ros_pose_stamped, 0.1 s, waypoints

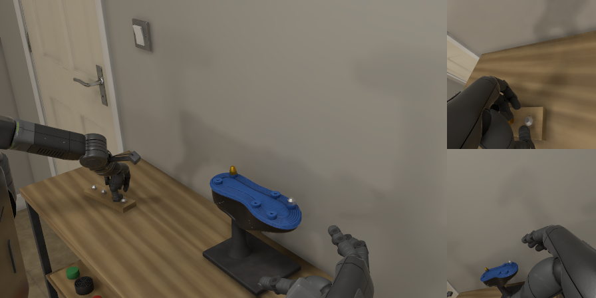R 461 -98 356, -21 95 -22, 93 27 25, 96, tips 15 -12 123, 21 106 124, 4 106 125, -13 107 122, -28 104 102. L 244 724 36, 0 0 -100, -40 -92 0, 16, tips 17 -26 106, 17 -68 108, 6 -44 74, -10 -40 66, -21 -39 60. Base. Camera 246 -622 785, 20 88 -43, 97 -24 -6
right_pose: {position: {x: 0.4610, y: -0.0985, z: 0.3565}, orientation: {x: -0.406, y: -0.668, z: -0.450, w: 0.432}}
right_gripper: {position: 0.0960}
right_thumb: {thumb_x: 0.0149, thumb_y: -0.0120, thumb_z: 0.1231}
right_index: {index_x: 0.0211, index_y: 0.1057, index_z: 0.1242}
right_middle: {middle_x: 0.0039, middle_y: 0.1063, middle_z: 0.1253}
right_ring: {ring_x: -0.0125, ring_y: 0.1067, ring_z: 0.1216}
right_little: {little_x: -0.0281, little_y: 0.1044, little_z: 0.1022}
left_pose: {position: {x: 0.2442, y: 0.7244, z: 0.0359}, orientation: {x: -0.979, y: 0.202, z: 0.001, w: 0.002}}
left_gripper: {position: 0.0155}
left_thumb: {thumb_x: 0.0168, thumb_y: -0.0255, thumb_z: 0.1063}
left_index: {index_x: 0.0172, index_y: -0.0683, index_z: 0.1076}
left_middle: {middle_x: 0.0063, middle_y: -0.0438, middle_z: 0.0742}
left_ring: {ring_x: -0.0100, ring_y: -0.0400, ring_z: 0.0662}
left_little: {little_x: -0.0213, little_y: -0.0392, little_z: 0.0598}
base: {forward: 0.0000, left: 0.0000, turn_left: 0.000}

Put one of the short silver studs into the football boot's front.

right_pose: {position: {x: 0.4609, y: -0.0987, z: 0.3565}, orientation: {x: -0.406, y: -0.667, z: -0.451, w: 0.433}}
left_pose: {position: {x: 0.2440, y: 0.7243, z: 0.0171}, orientation: {x: -0.980, y: 0.201, z: 0.001, w: 0.002}}
left_gripper: {position: 0.0156}
left_thumb: {thumb_x: 0.0166, thumb_y: -0.0257, thumb_z: 0.1065}
left_index: {index_x: 0.0171, index_y: -0.0684, index_z: 0.1076}
left_middle: {middle_x: 0.0055, middle_y: -0.0439, middle_z: 0.0745}
left_ring: {ring_x: -0.0101, ring_y: -0.0400, ring_z: 0.0665}
left_little: {little_x: -0.0206, little_y: -0.0388, little_z: 0.0600}
base: {forward: -0.0006, left: 0.0000, turn_left: 0.000}
